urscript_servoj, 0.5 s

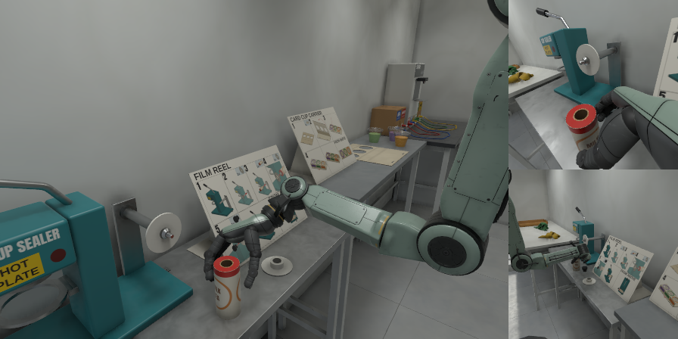R joints -2 0 97 51 -76 -13, 493 220 843, -31 62 -72, 90 44 -1, 74, tips 20 9 149, 27 103 150, 5 103 150, -16 103 145. Torso joints 688. Base. Camera 49 597 1297, 66 -69 -32, -73 -69 -1
servoj([-0.0301, -0.0023, 1.6876, 0.8848, -1.3226, -0.2269])
rq_move(90)
set_thumb([0.020, 0.009, 0.149])
set_index([0.027, 0.103, 0.150])
set_middle([0.005, 0.103, 0.150])
set_ring([-0.016, 0.103, 0.145])
set_torso([0.688])
set_base([0.000, 0.000, 0.0000])

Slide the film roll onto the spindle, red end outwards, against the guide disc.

servoj([-0.0498, -0.0118, 1.6685, 0.8856, -1.2856, -0.2356])
rq_move(117)
set_thumb([0.020, 0.016, 0.149])
set_index([0.027, 0.095, 0.150])
set_middle([0.006, 0.095, 0.150])
set_ring([-0.016, 0.095, 0.145])
set_base([0.000, 0.000, 0.0001])
